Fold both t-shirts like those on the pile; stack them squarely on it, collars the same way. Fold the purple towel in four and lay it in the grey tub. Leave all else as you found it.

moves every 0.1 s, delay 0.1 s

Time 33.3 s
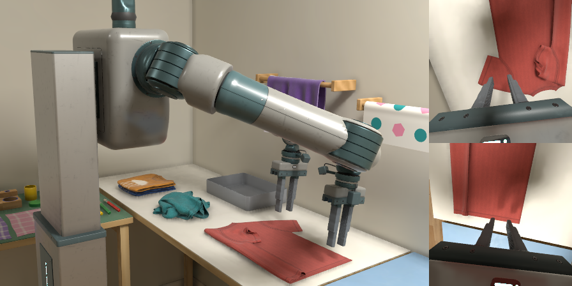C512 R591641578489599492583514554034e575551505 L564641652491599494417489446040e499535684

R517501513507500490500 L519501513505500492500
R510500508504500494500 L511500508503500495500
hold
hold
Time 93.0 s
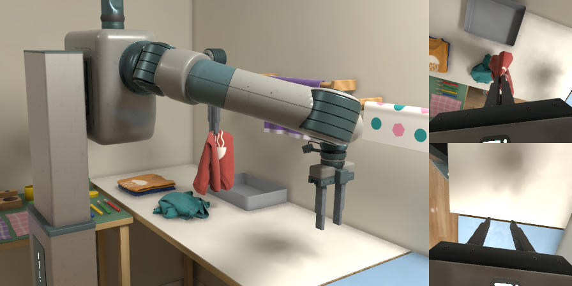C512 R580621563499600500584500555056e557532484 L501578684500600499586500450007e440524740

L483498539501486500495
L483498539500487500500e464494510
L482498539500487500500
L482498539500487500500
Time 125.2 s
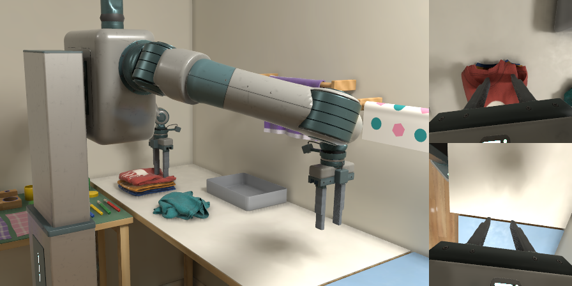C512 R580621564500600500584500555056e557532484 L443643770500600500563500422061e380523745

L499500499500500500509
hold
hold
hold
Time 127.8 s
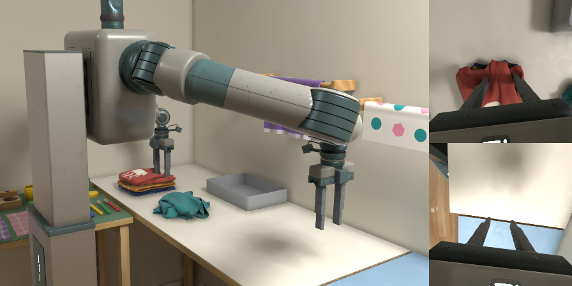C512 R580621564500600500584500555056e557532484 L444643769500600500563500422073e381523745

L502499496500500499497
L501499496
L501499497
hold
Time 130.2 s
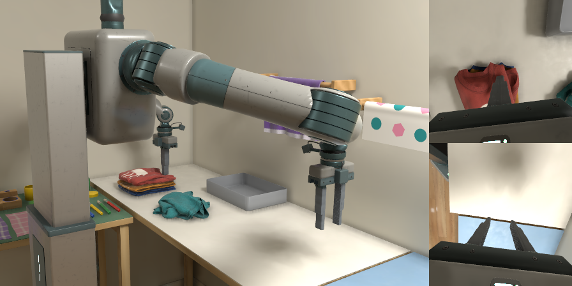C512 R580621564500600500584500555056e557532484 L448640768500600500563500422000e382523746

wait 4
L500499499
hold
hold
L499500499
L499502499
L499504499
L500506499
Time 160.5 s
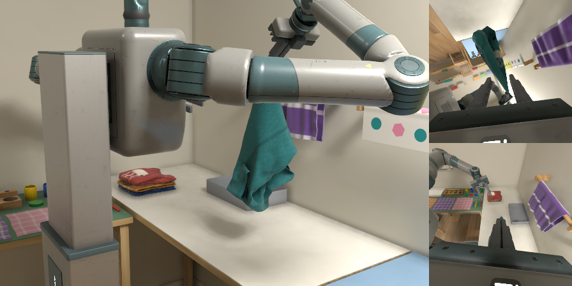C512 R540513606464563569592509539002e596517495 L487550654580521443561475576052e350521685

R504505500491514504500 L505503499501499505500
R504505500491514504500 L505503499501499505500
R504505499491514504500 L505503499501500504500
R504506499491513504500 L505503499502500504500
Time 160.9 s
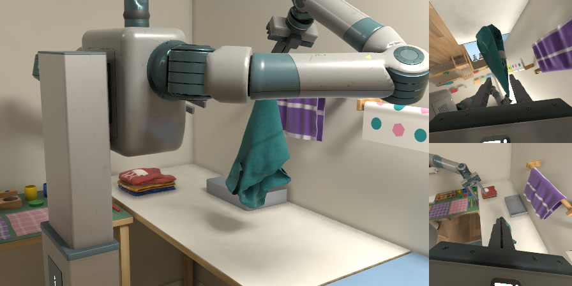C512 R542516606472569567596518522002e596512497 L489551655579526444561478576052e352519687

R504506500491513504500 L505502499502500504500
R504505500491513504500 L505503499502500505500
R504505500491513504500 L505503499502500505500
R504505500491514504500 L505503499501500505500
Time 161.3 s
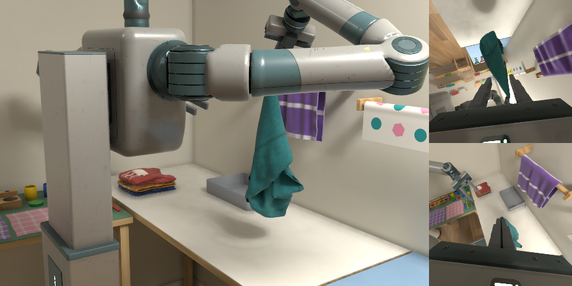C512 R543518607478575563597524505002e596507500 L491552655577532444563479575052e355517690

R504505500491514504500 L505502499501499505500
R504505500491513504500 L505503499501499505500
R505505499491513504500 L505502499502500504500
R504504499493511504500 L504502498502500503500
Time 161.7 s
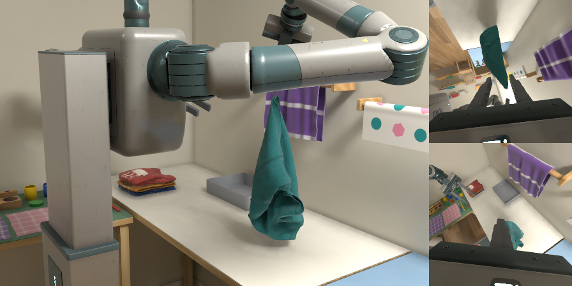C512 R545520607484580557595529486000e596502504 L493554655575537445563482575052e358516692

L502501498501500502500
hold
hold
hold
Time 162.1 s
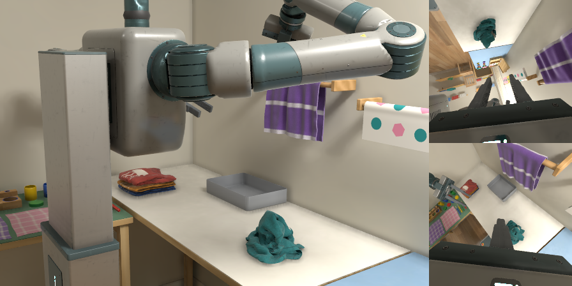C512 R546521608487583554592531475000e596500506 L494555655574540446564483575052e360516693

hold
hold
hold
hold
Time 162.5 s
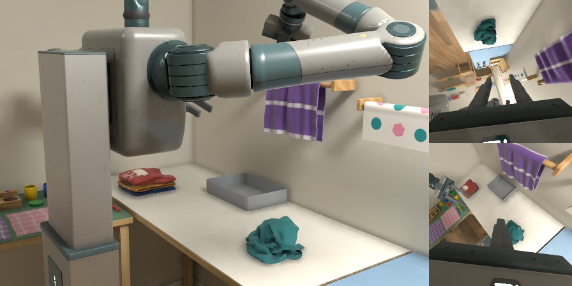C512 R546521608487583554592531475000e596500506 L494555655574540446564483575052e360516693

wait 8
R501500497500499500500 L500499498503502499500
R502502496500498499507 L500499498506504498500
R503504493500496499500 L500500498510508497500
R504507491500494498505 L500501498512510496500
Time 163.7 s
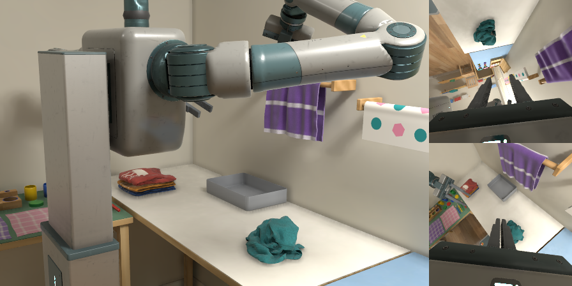C512 R546522607487584553592530476004e596501506 L494555655573541445566479572052e360516694

R505509490500493498500 L501502498514511495500
R505511490500493498503 L501502497515512495500
R505513489500493498500 L501503497516512495500
R505515489500493498503 L501504496516512495500
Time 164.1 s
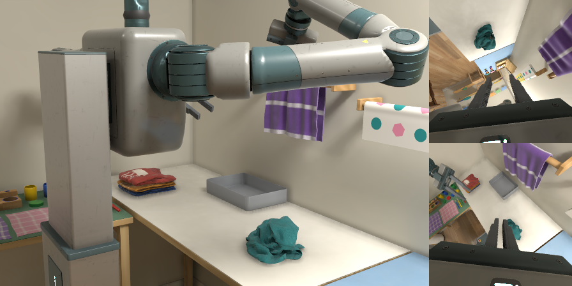C512 R548525604484584552595528484011e596504502 L494555655568546443573464558052e364515696

R506517489500493498500 L502505496516512495500
R506519489500493498503 L502506495515512495500
R507521488500493498500 L503507496515512495500
R506523488500493499503 L503508495515511495500
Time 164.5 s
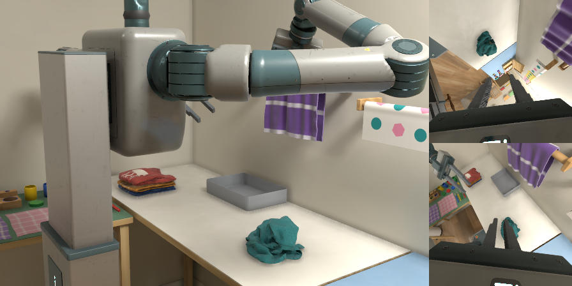C512 R550531601482584550596526492017e596509498 L495558654563553443578450539052e368514699

R507524487500493499500 L503508495515512495500
R506525487500493498503 L503509494515512495500
R507526487500493498500 L503510494515512495500
R506527487500493498504 L503511494516511495500
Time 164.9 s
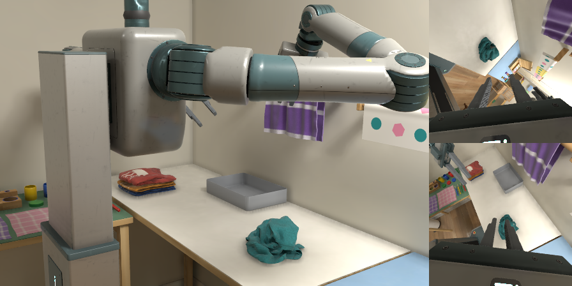C512 R553540597479585549597524500023e595516492 L497561652558559444578440517052e373513702

R507528487500493498500 L503511494516511495500
R507529486500493498503 L504511494516512495500
R507530487500493498500 L504511494515512495500
R507531486500493498503 L505512493515512495500
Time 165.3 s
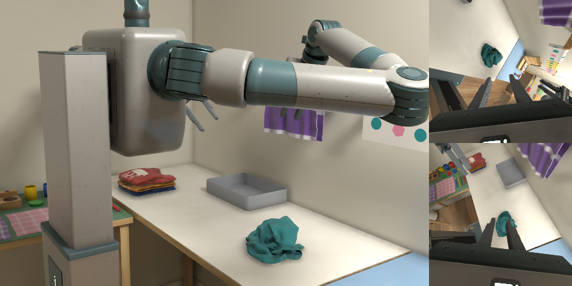C512 R555550593477585547597522509030e594522486 L498565651554566448575434494052e378513704

R507532486500493498500 L505513493515512495500
R507533486500493498503 L505513493515512495500
R508534486500493498500 L505513493515512494500
R508534486500493498503 L505513493515511494500e521497506
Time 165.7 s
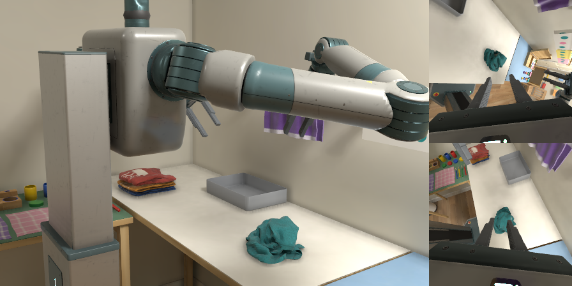C512 R558562589474586545596520517036e592529480 L500570649551572453569433472052e384513707

R508534486500493498500 L505513493516511495500e521497508
R507535486500493497505 L506514492515511496500e527495508
R508540484502492497500 L508517491515511499500
R509544483504491496504e487516475 L510519490514510504503
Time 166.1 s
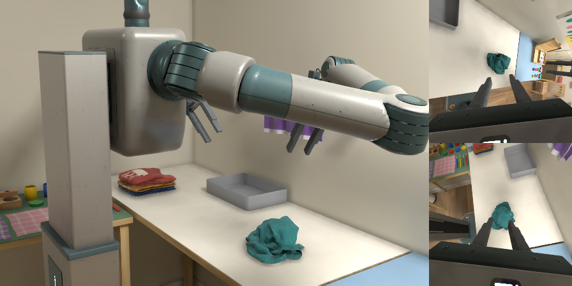C512 R561574584473586542595517526044e589534474 L502575646550577459559436451052e391512709

R510549481505490496500e485516471 L513522488513509507500
R508551481506490496503e484515472 L515524486512508508500
R508552481506491496500 L517526486512508508500
R507551482506492496504 L518526486511507507503
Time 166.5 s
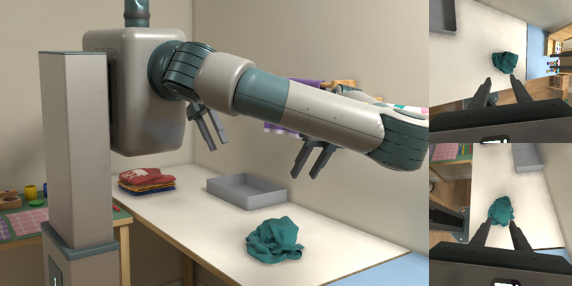C512 R564592578471585544592512538051e584540465 L507583643539586467557449435055e410510713

R507552482505492497500 L518526486511507507500
R506552483505492497503 L518526485510506507500
R506552483505492497500 L519526485510506507500
R506551483504493496500 L519525486509506506503
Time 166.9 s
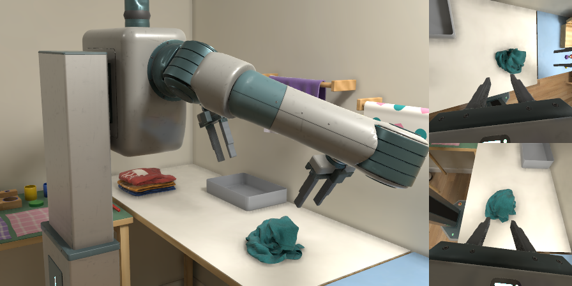C512 R567610572469583547588506548058e578546457 L514593638529593476555463425058e434510714

R505544485504494497500 L515522488508505505500
R504533489503496497500 L511516491506504504500
R501518494 L505509495
hold
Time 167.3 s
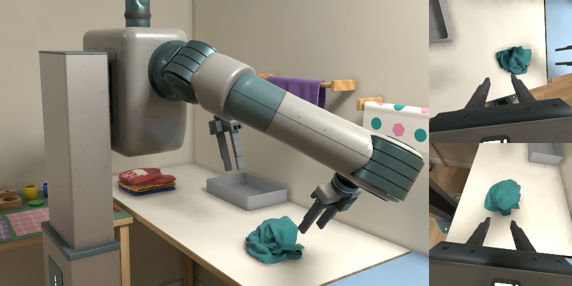C512 R569625567468582548584501554058e574550454 L519600634521596483552474419061e453512710

L499501500
R499499500
hold
hold
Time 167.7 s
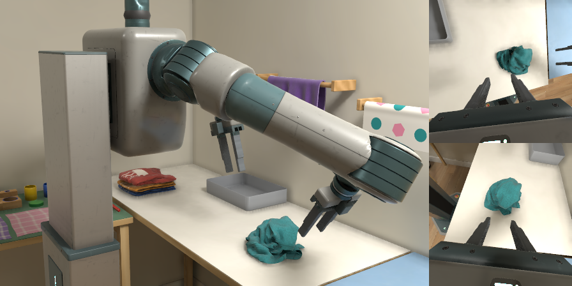C512 R569626567469582548584500554058e574551453 L520601633521596483552474419061e455512709

hold
R499499501
R498499502500499500500
hold
hold
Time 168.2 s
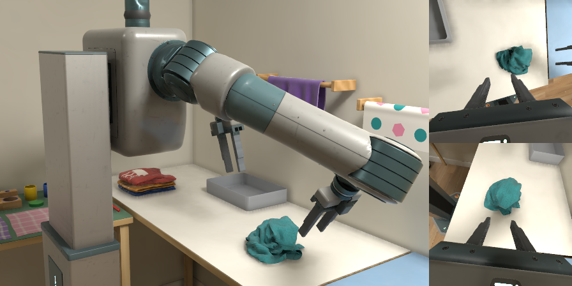C512 R569626567469582548584500555058e574551453 L520601633521596483552474419061e455512709

hold
R498501504502500501504
R496503509504501503508
R494507516507501505500
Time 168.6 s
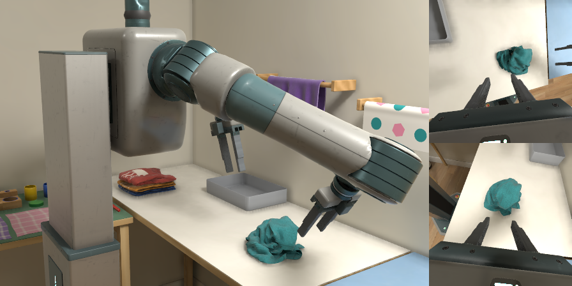C512 R569626568468581549584500555067e574551454 L520601633521596483552474419061e455512709

R492509521509500506505
R490512524511500506500
R490512525512500507504
R488514523511500507500e494523512
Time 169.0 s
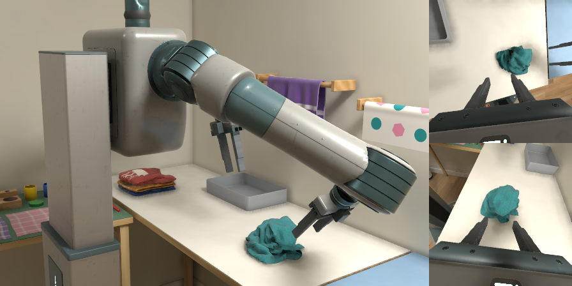C512 R566630575462573557584500555076e573557456 L520601633521596483552474419061e455512709

R488513522511500507500e494523513
R487514521508500505500
R486515520
R486515520
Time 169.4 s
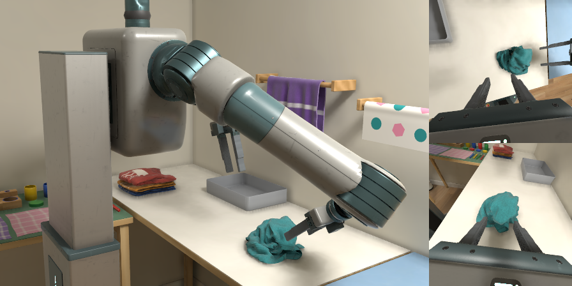C512 R562635583457562565584501555075e571565460 L520601633521596483552474419061e455512709

R486516519
R487516519
R487516518
R489514515
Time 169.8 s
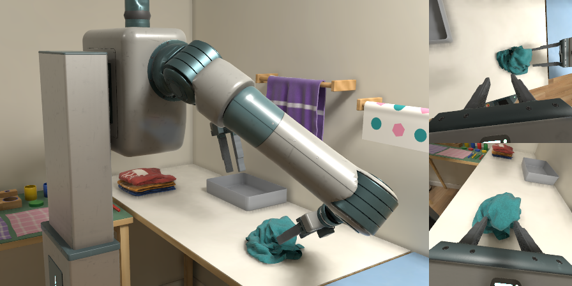C512 R558641590457562566584500555075e570571466 L520601634521596483552474419061e455512709

R491511511
R496506506
L499499499
R499500500
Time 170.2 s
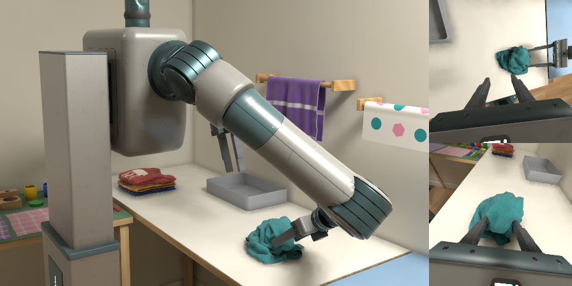C512 R555645594457562566584500555075e569575471 L520601634521596483552474419061e455512709

R499499500501500500500
hold
hold
hold
R498500501500500500497
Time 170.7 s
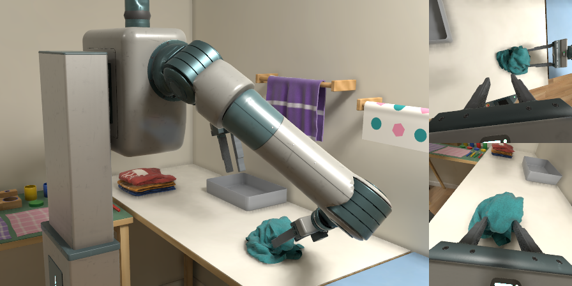C512 R555645594457561566584500555075e569575471 L520601633521596483552474419061e455512709

R496501503500500500490
R495502505
R495502506500501500497
hold
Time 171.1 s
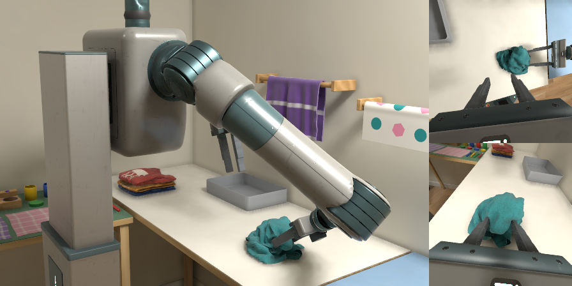C512 R554645595457561566584500555062e569576471 L520601633521596483552474419061e455512709

hold
hold
R499500500500500500490
hold
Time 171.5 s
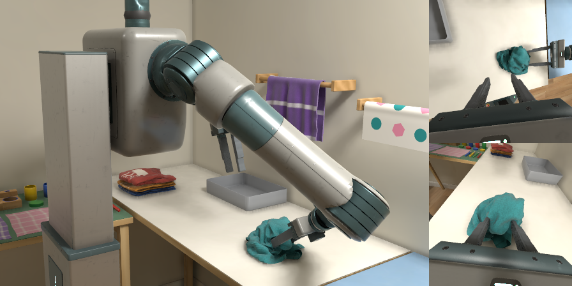C512 R554646596457561566584500554052e569576472 L520601633521596483552474419061e455512709

hold
R499499500
R499499500500500499490
R499499500500500499490
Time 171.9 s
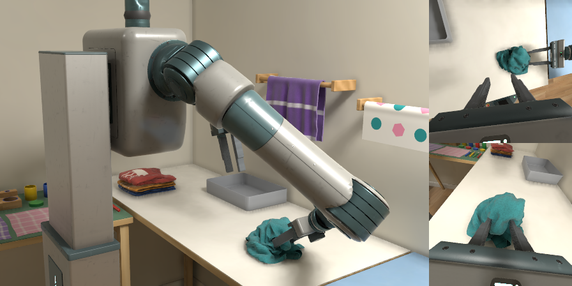C512 R554646596457561566584500554042e569576472 L520601633521596483552474419061e455512709

R499499500500500500497
hold
R499499500500500500490
hold
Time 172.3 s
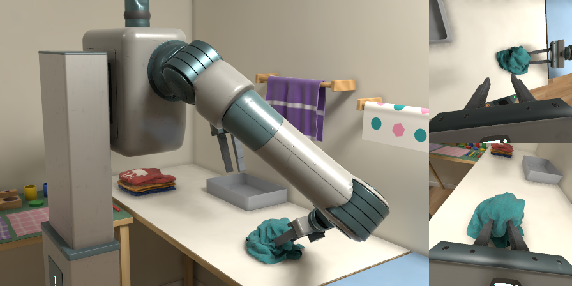C512 R554646596457561566584500554030e569576472 L520601633521596483552474419061e455512709

hold
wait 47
R499499499500500500490
R499499499500500500490
hold
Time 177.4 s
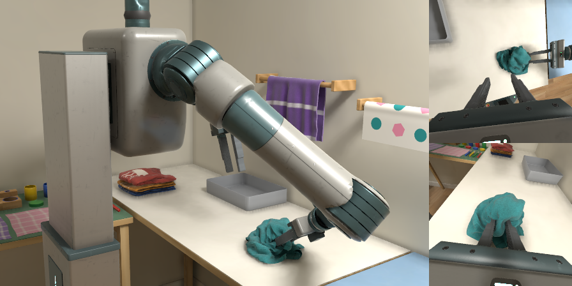C512 R554646596457562566584500554026e569576472 L520601633521596483552474419061e455512709

R499499500500500500497
hold
hold
R499499500500500500492
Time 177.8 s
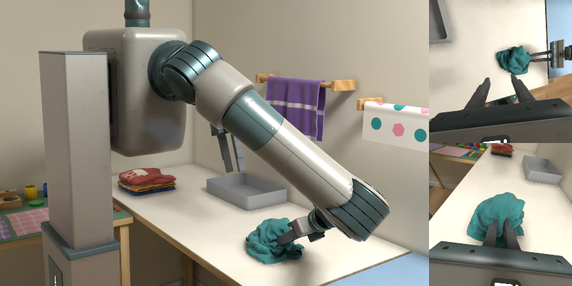C512 R554646596457562566584500554017e569576472 L520601633521596483552474419061e455512709

hold
R499499500500500500497
hold
hold
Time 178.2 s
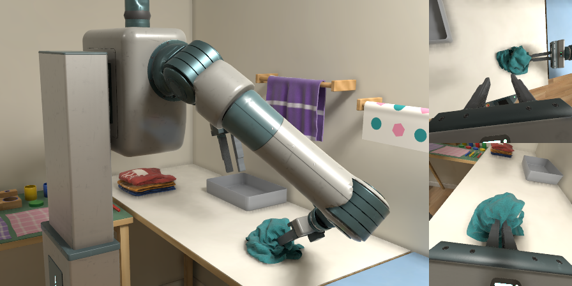C512 R554646596457562566584500554008e569576472 L520601633521596483552474419061e455512709

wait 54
R499495499499500499500
R500491498
R501484497498499498500
R502480496497499498500
